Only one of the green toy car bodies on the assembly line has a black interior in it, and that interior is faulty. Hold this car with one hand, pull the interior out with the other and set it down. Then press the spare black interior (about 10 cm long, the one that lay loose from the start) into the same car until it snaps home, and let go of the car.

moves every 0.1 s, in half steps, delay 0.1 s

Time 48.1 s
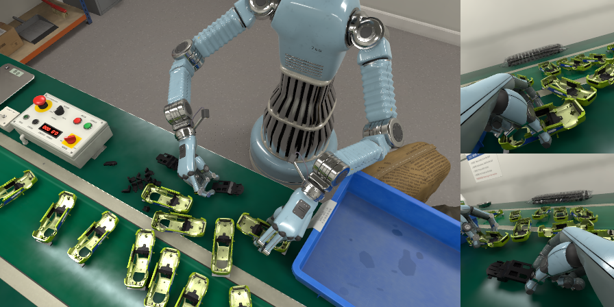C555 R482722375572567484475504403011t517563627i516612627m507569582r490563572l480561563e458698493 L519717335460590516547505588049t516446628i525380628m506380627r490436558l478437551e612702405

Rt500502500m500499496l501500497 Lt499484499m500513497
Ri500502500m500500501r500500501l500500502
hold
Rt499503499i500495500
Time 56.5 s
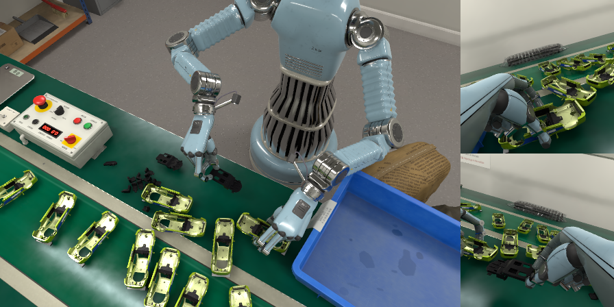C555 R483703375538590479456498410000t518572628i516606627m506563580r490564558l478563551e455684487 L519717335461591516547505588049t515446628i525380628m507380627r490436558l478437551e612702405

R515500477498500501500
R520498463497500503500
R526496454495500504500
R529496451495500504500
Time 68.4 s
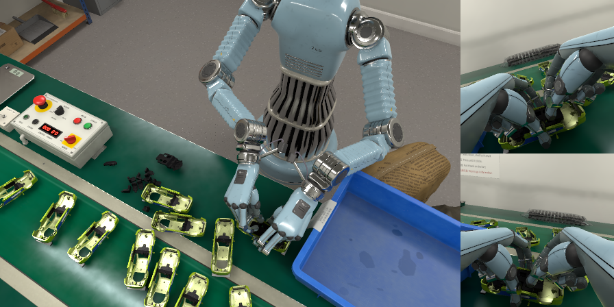C555 R515711338546582465449492414000t518575627i517603627m507568582r491563571l480561562e486691456 L519717335461590516547505588049t516446628i525381628m507380627r490436558l478437551e612702405

R514512491497502499500t498497500i500501500m500501500r499500501l500500501
R509512495t498501498i500497499m500501499r500500499
R506512498t497497500i499503501m500502500r500500501
R504512499t497497500
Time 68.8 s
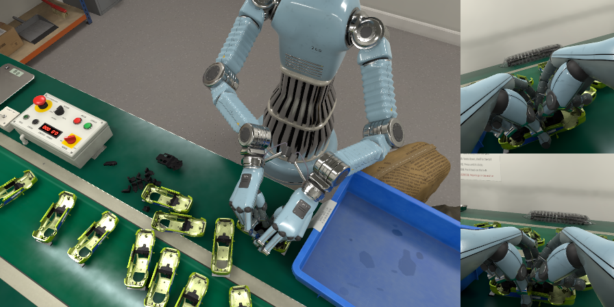C555 R517713336547581464449492414000t519578625i517602627m506568581r491563571l479560563e489693456 L519717335460590516548505588049t515446628i525381628m507380627r490436558l478437551e613702405

R504512499t496495501
R504514499
R504516499t496495501
R504520499501502502500
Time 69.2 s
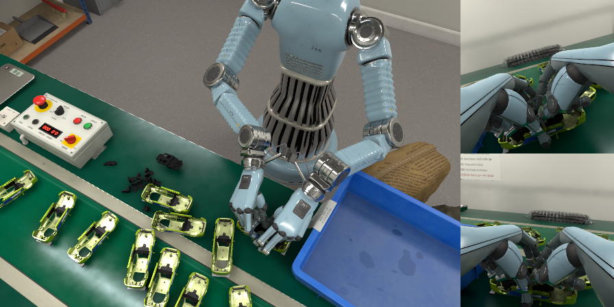C555 R517714336547580464449491414000t517576626i517603627m506568581r491563572l479560563e489693456 L519717335460590516548506588050t515446628i525381628m507380627r490436558l478437551e613702405

R504522499t496495501 L498500501
R504522499t496494501i499502501
hold
Ri499503502
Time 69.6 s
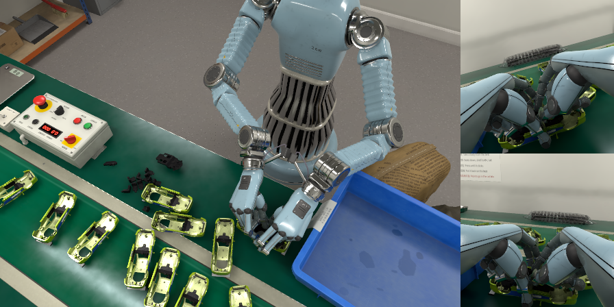C555 R517714336548580463449491414000t517576625i517602626m506568581r491563572l479560563e489693456 L519717335460590516548505588050t515446628i525380628m507380627r490436558l478437551e612702405

Rt496494502
R504518501t496493502i498504502
R503510501504500501500
R499498504t496492502i498505502
R496488508506498500500t496492502i499505502
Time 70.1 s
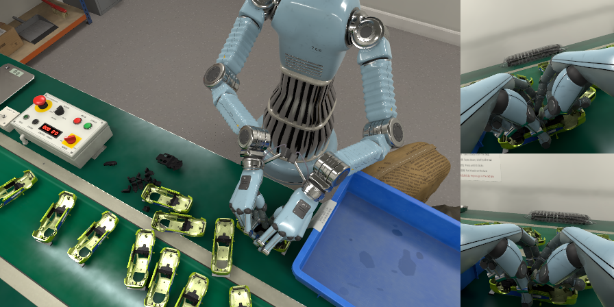C555 R517714336548580464449492414000t516575626i517602627m507569581r491563572l479560563e489693456 L519717335460590516547505588050t515446628i525380628m507380627r490436558l478437551e612702405

R489482510507498502500t496488503i499510501
R478484516507498508500t498491501i500507500
R467492521509500514500t499497498i500502499e474480505 L500500500
R463504520510502516500t502503498e475482507 L500500500
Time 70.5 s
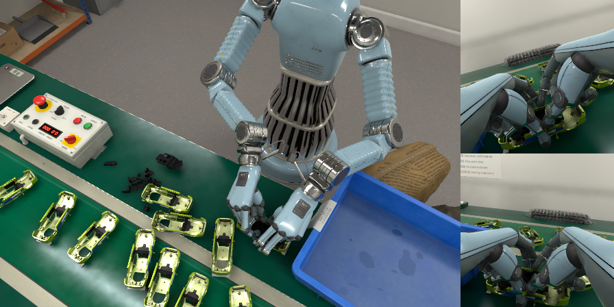C555 R513711339545584469451494413009t513565628i516612628m507569581r491563572l479560563e484690457 L519717335460590516547505588049t515446628i525381628m507380627r490436558l478437551e612702405

R471510515507502512500t503505498
R486516507505500507500t502506498
R496522501
R505514496
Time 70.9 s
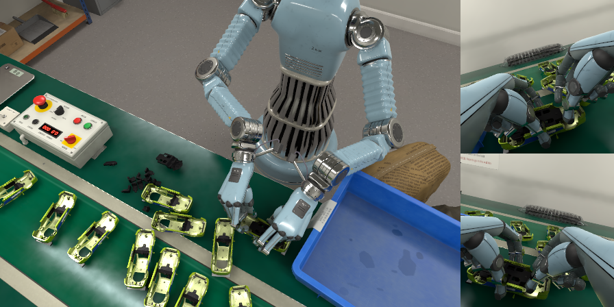C555 R508714342538588472450494413007t517567627i516611628m506570581r491563572l479560563e483689458 L519717335461591516547505588049t515446628i525381628m507380627r490436558l478437551e612702405

R509506495
hold
Rt500501500
hold
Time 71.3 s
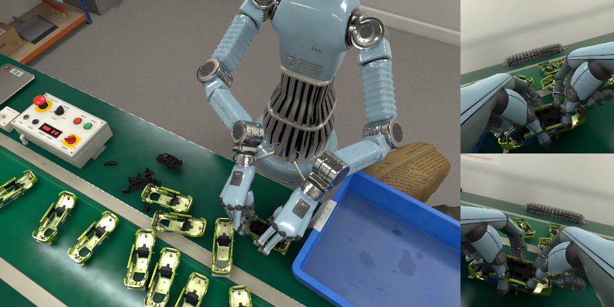C555 R509716341538588473450495413007t517567627i516611628m506570581r491563572l479560563e484690457 L519717335461591516547505588049t515446628i525381628m507380627r490436558l478437551e612702405

Rt500504501i500495499
Rt500505501i500498499
Rt500503499i500497499m500499497r500500497l501500498
Rt499501499i500498500m500499496r500499496l501500496
Rt499503500i500496500
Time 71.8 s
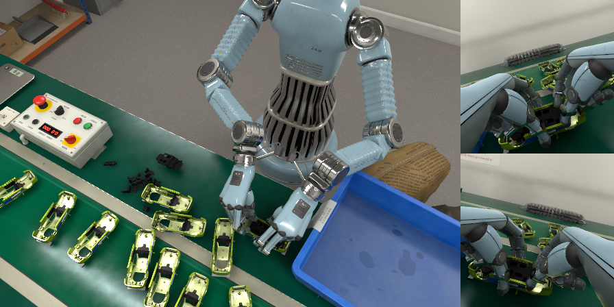C555 R509716341538588473450495413003t517569627i516608627m506570581r491563570l479561562e484690457 L519717335461591516547505588049t515446628i525381628m507380627r490436558l478437551e612702405

Rm500499496r500500496l501500496
R502498499m501499496r500500496l501500497
R502496499m501499496r500500496l501500497
R502494499m501499496r499500497l501501497
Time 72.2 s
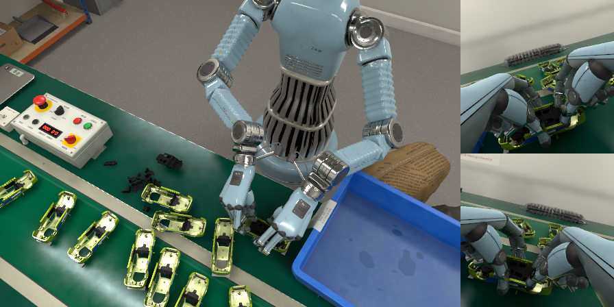C555 R509716341538588473450495413000t517571628i516607627m506567580r491562566l479561557e484690457 L519717335461591516547505588049t515446628i525381628m507380627r490436558l478437551e612702405

R502492499t499503499i501496499m501499496r499501497
R502492499m501499496r499501497l500501497
Rr500501497
Rm501499496r500501497l500500497
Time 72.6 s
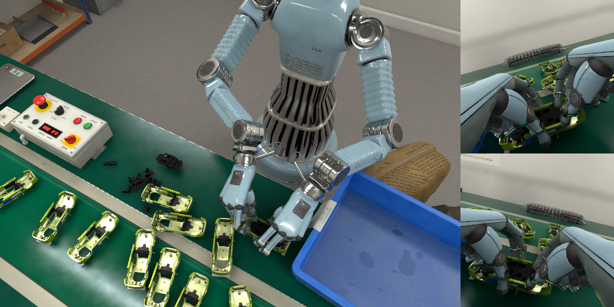C555 R509715341538588473451495413000t517571628i516607627m506564580r491562562l479562554e484689457 L519717335460590516547505588049t515446628i525380628m507380628r490436558l478437551e612702405

hold
Ri500498500r499502498
Rt499501500i500499500m501500498r500501500l501500500 Lt501492500i500506499m500507499
Rt500501500i500499500m500501500r500499501l500500501 Lt501500500i500500501m500501500l500500501
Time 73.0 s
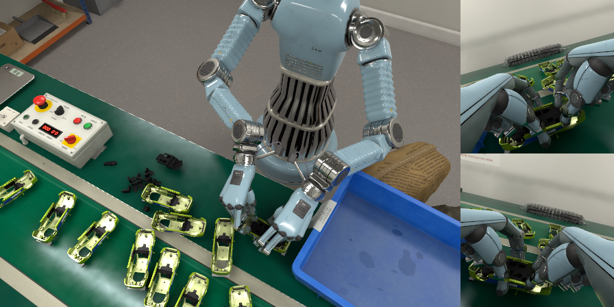C555 R509715341538588473451495413000t517571628i516607627m506563580r490564559l478562552e484689457 L519717335460590516547505588050t515446628i525380628m507380628r490436558l478437551e612702405

Rt500498500i500502500r500499501 Lt500502500i500498500m500498500l500500501
Rt500496500i500504500 Lt500504500i500496500m500496500l501500500
Rt500495501i500505500 Lt500511500i500488500m500488500r500500502l501500502
Rt500497501i500502500 Lt500512499i500486499m500487499r500504505l501502506
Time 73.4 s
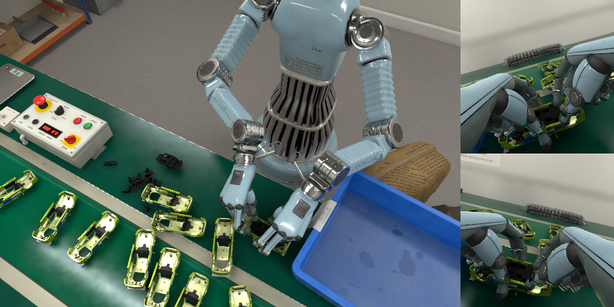C555 R509714341538588473451494413003t518568628i516611627m505564580r491563560l478562553e484689457 L519717335461590516547505588060t515451628i525374628m507374628r490436558l478437552e612702405

Rt499497501 Lt501508499i500491499m500492499r500501508l501501504
Ri500499500 Lt501500500i500498499r500500505l502503505
R496496501i500499500m500499499 Lt501500500i500499500m500499500r500500503l502501504
R489486504505500502500 Li500499500r500500503l501500505
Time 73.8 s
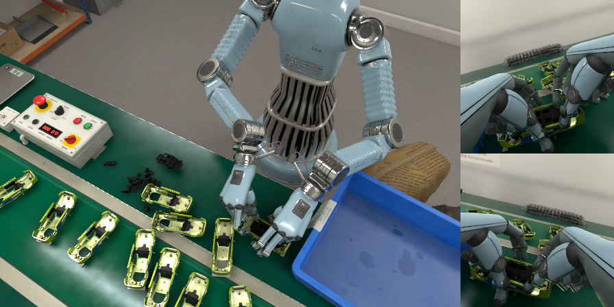C555 R509714341538588473450495413007t518564630i516611627m506565580r491563560l478562553e484689457 L519717335460590516547505588075t516457628i525365627m507366627r491437565l479440559e612702405

R486472507508500504500t500498498i500506500m501501500r500500502l501500502 L500490500
R487460511506500504500t499498498m501502500r500500508l502498505 L503470501r500500503l501500502
R480450520505500507500t499497498i500506500l501499504 L506454500r500500503l501500502
R466450534505500509500m501502501 L509448501499500498500l501500501
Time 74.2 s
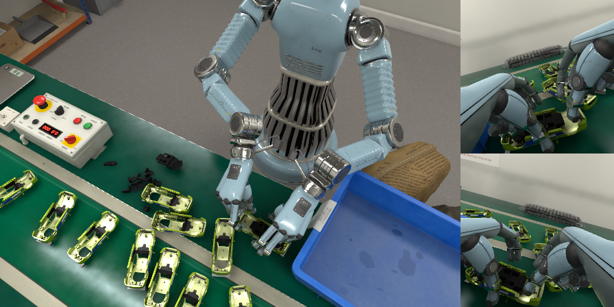C555 R506708343536590476451497413013t517561628i516616627m506567580r491562565l479561556e482685456 L520713335460590516547505588076t517457628i525364627m507365627r491438568l479440562e612701404

R455452546507500508500t499500499r500500503l501500502e456468525 L516444503500500494500r499500503
R448456555510500509500m501502501r500500503l501500502e450468531 L527434505498502490500r499499502
R445460560510500511500l501500502e451472535 L539426509497502486500
R444464561510498511500r500501502l501500502e454474536 L546424509496502482500
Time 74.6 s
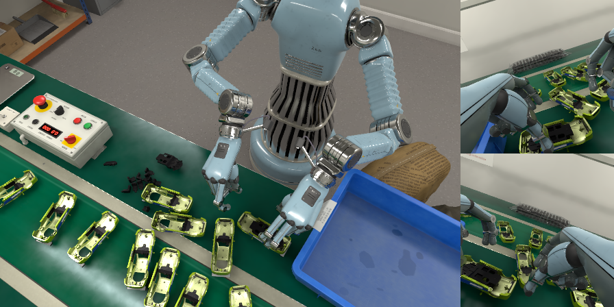C555 R494697355528594482450498413015t518561627i516617627m507569581r491562570l479561559e470678463 L526698336467593515548503588076t517457628i525364627m507365627r490437571l479439563e615692400

R450466555510498509500m500500501l501500502e461474533 L541430508496502482500
R463474544509500507500l500500502 L532448507497502486500
R475484526l500500502 L521470505499502492500
R491494510503500501500 L510488503501502496500
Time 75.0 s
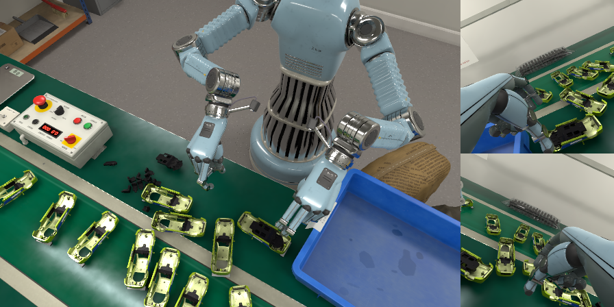C555 R485691365523596487451500413015t518562627i516617627m507569581r491563571l479560562e464674469 L534687337476596513549501587076t517457628i525364627m507365627r490437572l479439563e618684398

hold
hold
hold
hold
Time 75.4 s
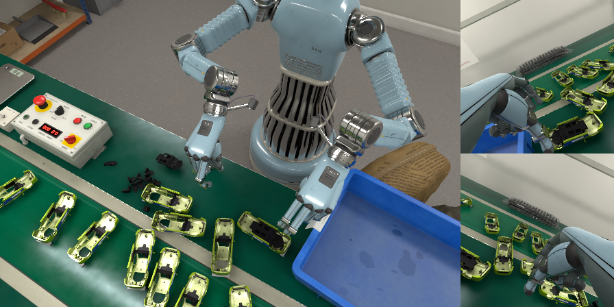C555 R485691365523597487451500413015t518562627i516617627m507569581r491563571l479560562e464673469 L534686337477597513549500587076t517457628i525364627m507365627r490437572l479439563e618683398

hold
hold
hold
hold
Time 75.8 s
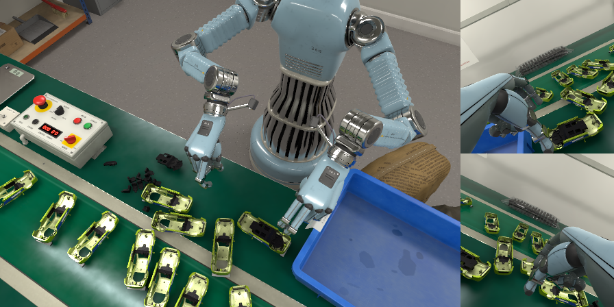C555 R485691365523597487451500413015t518562627i516617627m507569581r491563571l479560562e464673469 L534686337477597513549500587076t517457628i525364627m507365627r490437572l479439563e618683398

L500498500
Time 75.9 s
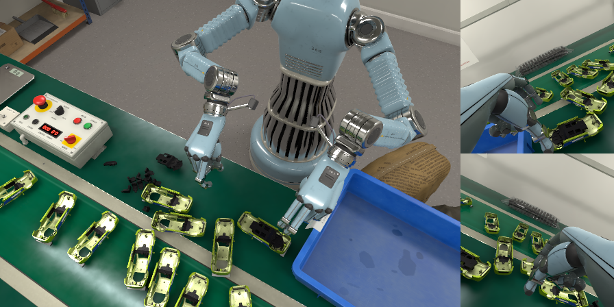C555 R485691365523597487451500413015t518562627i516617627m507569581r491563571l479560562e464673469 L534686337477597513549500587076t517457628i525364627m507365627r490437572l479439563e618683398

done
